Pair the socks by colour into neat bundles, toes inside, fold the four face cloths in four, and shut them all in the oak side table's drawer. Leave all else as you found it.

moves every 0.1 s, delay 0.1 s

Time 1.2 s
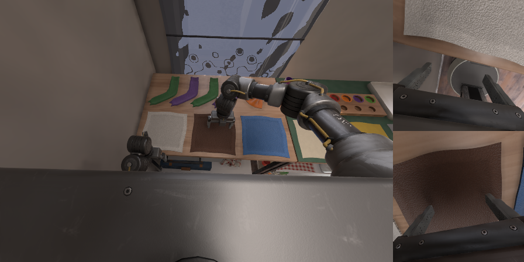C563 R531678347500600500600500497110e581587322 L441686301500600500600500497110e427641226 E502563

hold
E490497
E466489
E432478
E400467
E379460
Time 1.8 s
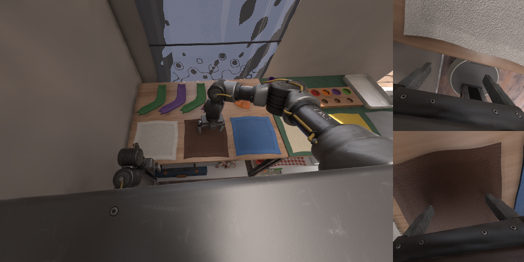C559 R505680350500600500598500519110e560589337 L428687286500600500598500519110e431642209 E489559

E375459
E388463
E418473
hold
hold
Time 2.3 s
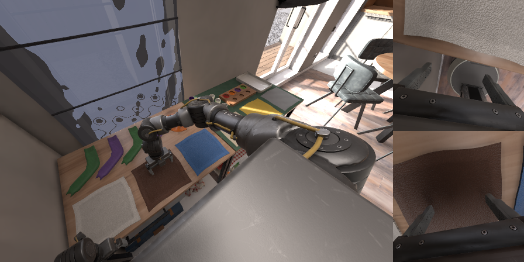C549 R445683336500600500575500566110e499592351 L411690241500600500575500566110e452645176 E458549

hold
hold
hold
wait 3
Re504511496
Re507519493
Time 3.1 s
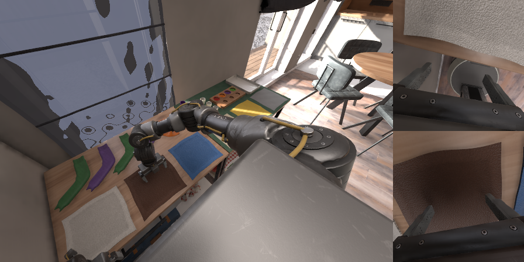C549 R443683334500600500574500568110e497593351 L411690239500600500574500568110e454645175 E457549

Re508521492
Re506519492
Re504516492
hold
hold
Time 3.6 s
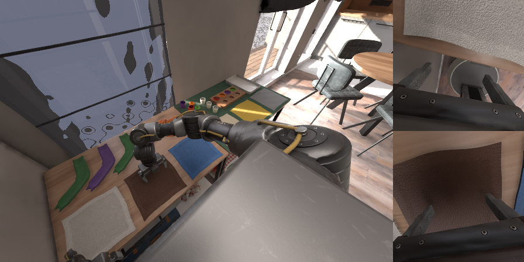C549 R443683334500600500574500568110e499602347 L411690239500600500574500568110e454645175 E457549

hold
E496498
E477489
E446475
E411459
E386447
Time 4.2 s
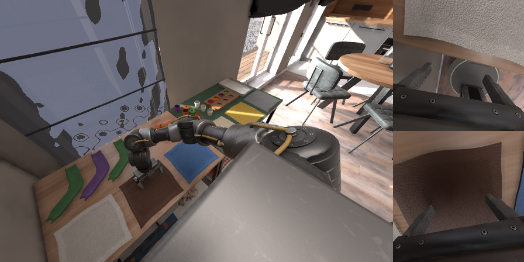C545 R431684326500600500565500576110e485603346 L410691228500600500565500576110e461646170 E450545

E376442
E385446
E411458
hold
hold
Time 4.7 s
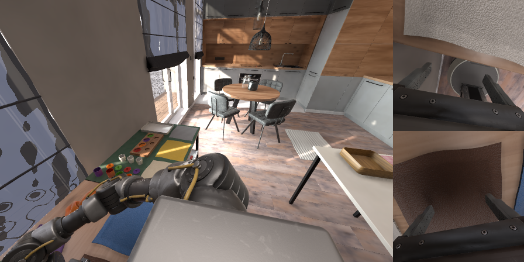C530 R389690272500600500513500599110e424608318 L425697179500600500513500599110e499652157 E417530

hold
hold
hold
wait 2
R500494499500499501500 L500499500
R499487498500498503500e496490505 L500498500500500501500
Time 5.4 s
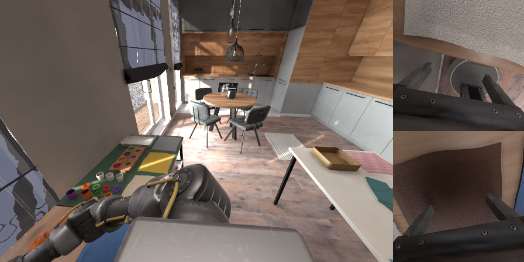C529 R387690266500600500508500600110e420609314 L428698175500600500508500600110e503652157 E414529

R499477496500496505500e491480509 L499497500
R499469494500495507500e488474509 L499496500500500502500
R499463491500493508500e486470508 L498495500500500503500
R498460490500492509500e486467507 L498494500500500503500
R498464489499491509500e488468506 L497493500501500503500
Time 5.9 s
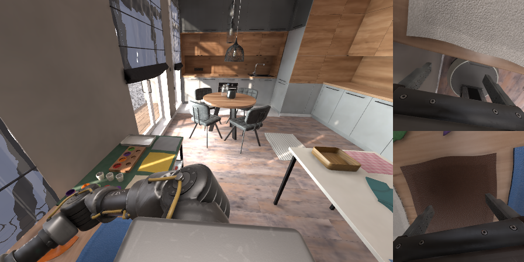C529 R386676263488599500499500600110e414595318 L427696175497600500508500600110e504652156 E414529

R498469488497489508500e491471506 L497493500501500503500
R498473486496488506500e492471506 L497494501500500503500
R498474486495488505500e494474506 L497495501500500503500
R498475485495488504500e495475506 L497495500500500503500
R498476485495488504500e496476507 L497495500500500503500
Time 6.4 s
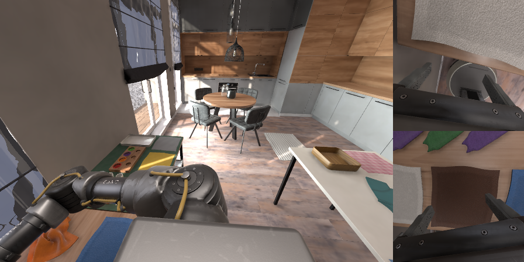C529 R385661256477597490479505598110e410582322 L426693175491600501508500600110e505652155 E414529

R498476484495488505500e497479506 L496494500500500503500
R499476484495488505500e499486507 L495494500500500503500
R499476483495488505500e500491506 L495494501500500503500
R498477483495488505500e500491506 L495495501500500503500
R498478483495488505500 L494495501501500503500
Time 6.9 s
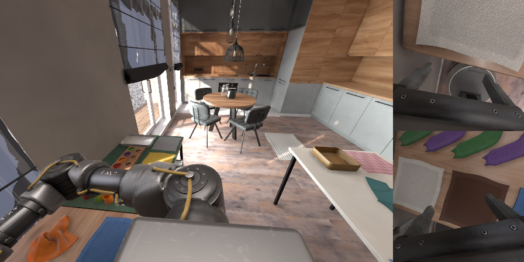C529 R384648248472593477458510590110e409574324 L424690175486599501508500600110e504652153 E414529

R498478482494488505500 L494495500501500503500
R498480482495488505500 L494494501500500503500
R498480482495487505500 L494494501500500503500
R498480481495487505500 L493495501500500503500
R498481481495488505500 L493495500500500503500
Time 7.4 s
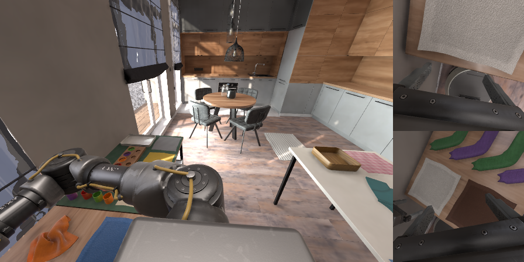C529 R383638239471588462438513578110e409571326 L421687176481598502508500600110e503652153 E414529

R499481480494488505500 L492495501500500503500
R499483480494488505500 L492495501501500503500
R498483480495488505500 L492495501501500503500
R498484480495488505500 L492495501500500503500
R498485479495488505500 L492496501500500503500
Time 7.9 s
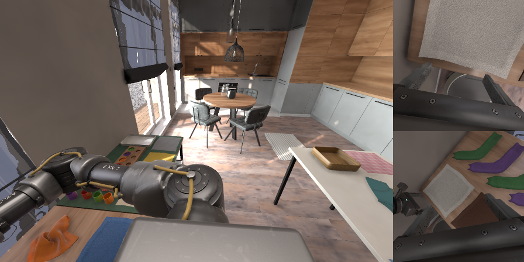C529 R382628229473581448422513561110e409571325 L416684176476597502508500600110e501652152 E414529

R499487478495488505500e498498495 L491496501500500503500
R499487478495488505500 L491495501500500503500
R499488478495488505500 L490495501500500503500
R498489477494488505500 L490496501500500503500
R498491477494488505500 L490496502501500503500
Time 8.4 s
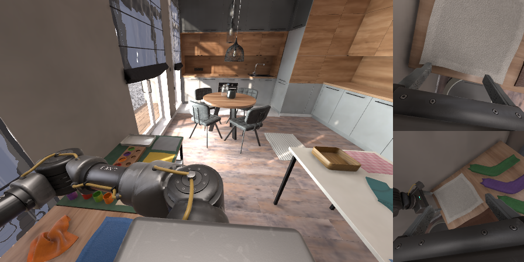C528 R381621218479574436410510542110e408571322 L412682177471596502508500600110e498653152 E414529

R498491477495488505500 L490496501501500503500
R498492477495488505500 L490496502500500503500
R498493476495488505500 L489496501500500503500
R498495476495488505500 L489496501500500503500
R498496478495490504500 L490497501500500503500
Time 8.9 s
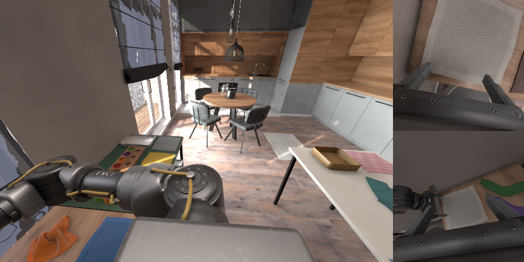C528 R380617205487566426402504521110e406573315 L406680177466594503508500600110e494653152 E414529

R499497482496492504500 L492497501
R499498487497494503500 L494498501500500502500
R500499490498495502500 L496498501
hold
hold
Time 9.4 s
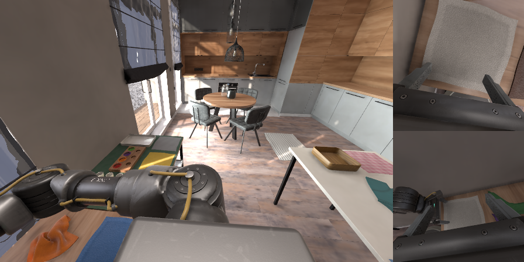C528 R380617198494562421400500508110e406574311 L403679178463593503508500600110e492653151 E414529

hold
hold
B500500496
B500500490
B500500481
B500500474
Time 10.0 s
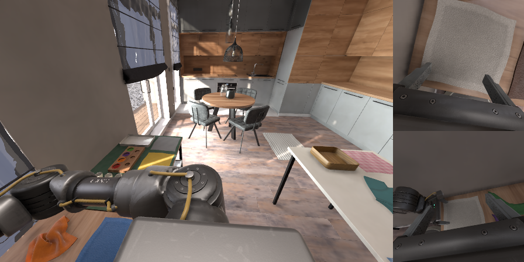C528 R380617198494562422400500508110e406574312 L403679178463593503508500600110e492653151 E414529

B500500467
R500500501 L499500501 B500500459
R500500501 B500500453
B500500446
B500500441
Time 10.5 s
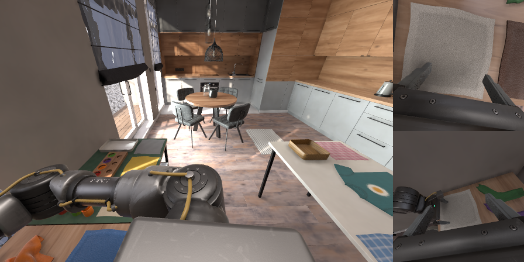C528 R380617198494562422400500508110e407574313 L403679178463593503508500600110e490653151 E414529

R500499501 L500499501 B500500435
B500500430
B500500426
R500500501 B500500423
B500500420
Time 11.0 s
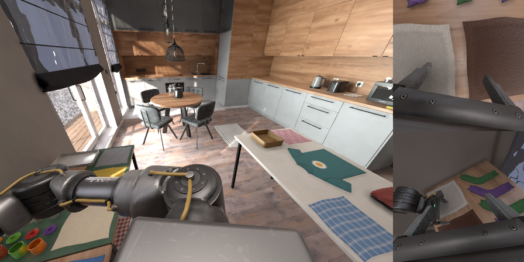C528 R380616198494562421400500508110e408574314 L403679178463593503508500600110e490653151 E414529

L501500501500501500500 B500500416
B500500414
B500500414
B500500413
B500500412
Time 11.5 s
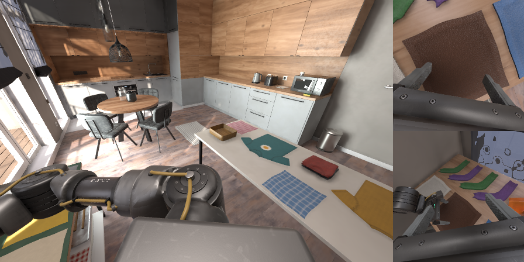C529 R379617198494562421400500508110e408574314 L403679178463593503509500600110e490653152 E414529

B500500413
B500500415
B500500419
B500500422
L500500499 B500500424
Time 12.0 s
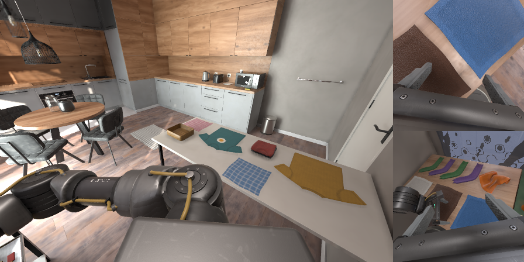C529 R379616198494561421400500508110e408574314 L403679178463593503509500600110e490653152 E414529

B500500429
B500500434
B500500439
B500500444
B500500452
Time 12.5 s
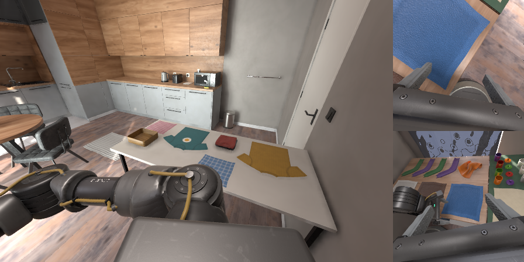C529 R379616198494562421400500508110e407574313 L403679178463593503509500600110e491653152 E414529

R500500499 B500500458
L500500499 B500500464
B500500471
R501500499 L501500499 B500500479
B500500487
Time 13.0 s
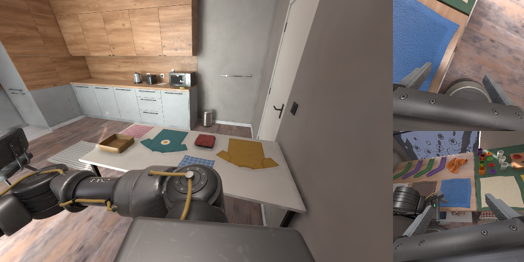C529 R379617198494562421400500508110e406574311 L403679178463593503509500600110e492653151 E414529

R501500498 L501500499501499500500
B507500499
B521500500
L498500500 B537500500
B549500500
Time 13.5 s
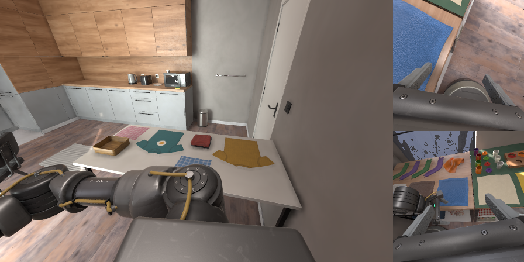C528 R379616198493562422400499508110e401574311 L402678178462593503508500600110e488653153 E414529

B556500500
B558500500
B554500500
B545500500
B533500500
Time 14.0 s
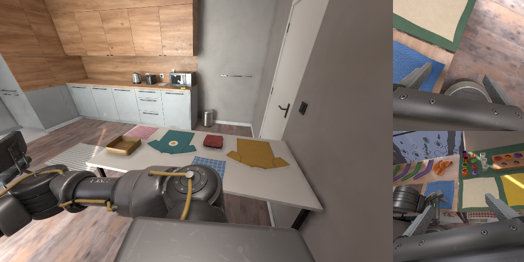C529 R380617198494562421400500508110e404574311 L403679178463593503508500600110e491653152 E414529

B516500500
B505500505
B499500516
B499500530
R499501498 B499500544
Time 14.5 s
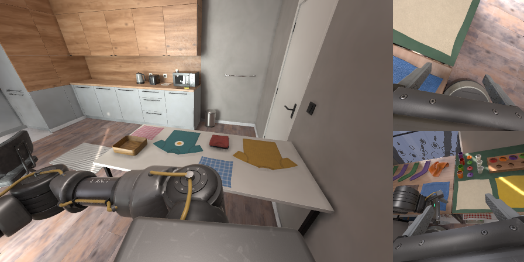C529 R379616198494561421400500508110e404574309 L402679178463593503508500600110e493653152 E414529

L498502498 B500500556
B501500565
L502499499 B501500572
R502499499 B500500576
B499500576
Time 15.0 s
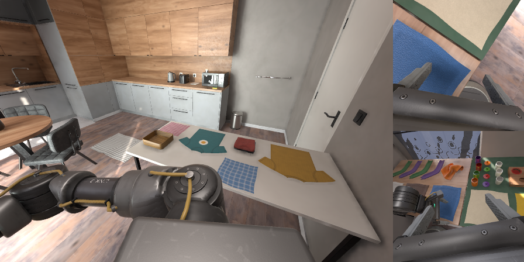C529 R380617197494562421400500508110e403574307 L403679178463593503508500600110e495653152 E414529

R500499499 B500500575
L500500500 B500500569
B500500561
B500500552
R501500502 B500500539
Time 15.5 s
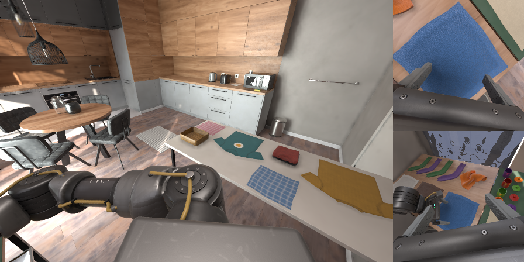C528 R380617197494562422400500508110e404574309 L403679178463593503508499600110e494653153 E414529

R500500502 L500500501 B500500526
B500500511
R500500502 L499500502
R500500502
hold
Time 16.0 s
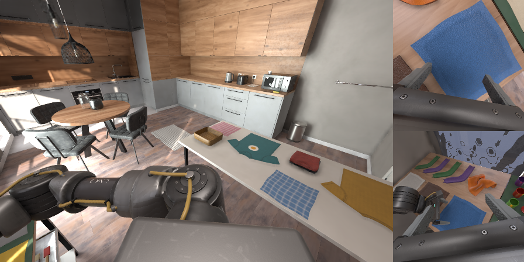C529 R380617198494562421400500508110e406574311 L403679178463593503508500600110e493653152 E414529

hold
hold
L500498496501498500500
L499496493501496501500
L499493487502493502500
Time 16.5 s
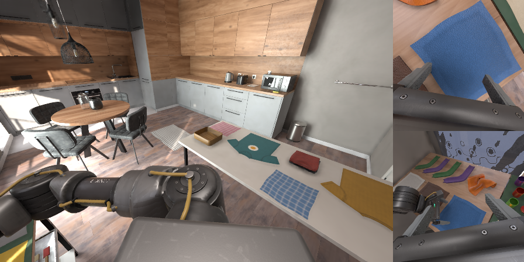C528 R380617198494562421400500508110e406574311 L403679177463593503506499600110e493653153 E414529

L499491481503490502500
L499488476504487502500
L498486474505486503500
L497486472505485503500
L498486471505484503500
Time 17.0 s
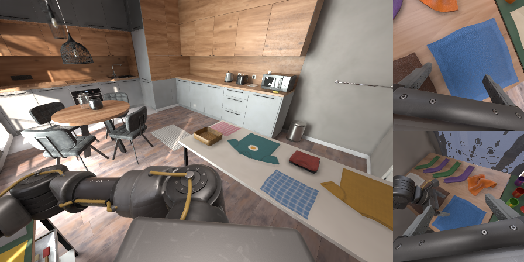C528 R380617198494562421400500508110e406574311 L402673166458591502486492599110e495653157 E414529

L498486470504484503500
L498486470504484503500
L498487470505485503500
L498486470505485503500
L499486471505484503500
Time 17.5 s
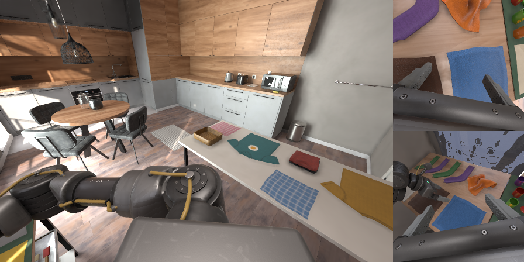C528 R380617198494562421400500508110e406574311 L401666151454589498461481590110e493654159 E414529

L499487470504484503500
L499487470504484503500
L499487470505484503500
L499487471505485503500
L499487471505485503500
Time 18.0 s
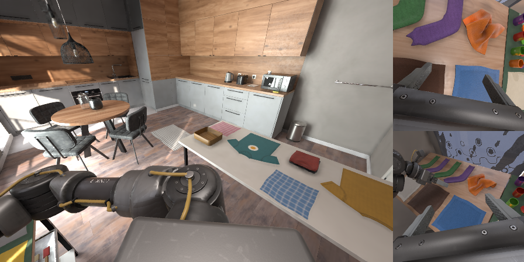C528 R380617198494562421400500508110e406574311 L400659136451587492439472574110e488654157 E414529

L499487470504485503500
L500488470504484504500
L500488470504484504500
L500488470505485503500
L500487470505485503500
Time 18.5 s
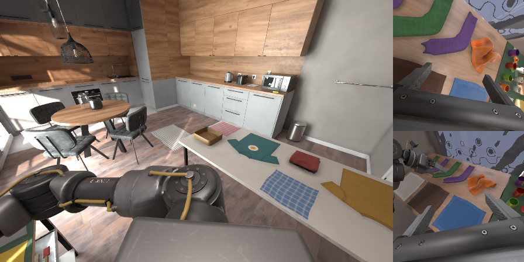C528 R380617198494562421400500508110e406574311 L400653121448584486423462552110e482653152 E414529

L500487470505484504500
L501488470504484504500
L501488470504485504500
L501488470505485503500
L501488470505485503500
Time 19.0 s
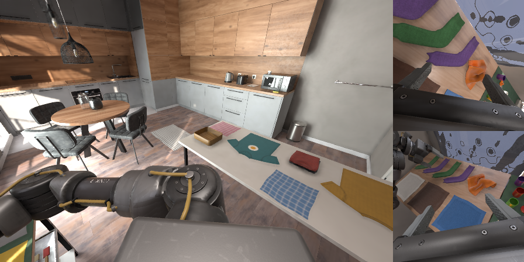C528 R380617198494562421400500508110e405574311 L400646105448583479416453526110e476651145 E414529

L501488470504484503500
L501488470504484504500
L501488470505484504500
L501488470505485504500
L502488470504485503500
